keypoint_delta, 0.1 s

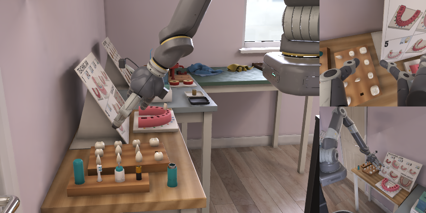R -116 312 956, -57 81 16, 21 -4 98, 56, tips 0 -49 176, 30 125 157, 0 30 178, -30 121 160. Base. Camera 435, 0 28 96, 100 2 0

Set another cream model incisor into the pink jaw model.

R479499452505502542516502503t500512500i500500500m500495500r500504496 B500500500
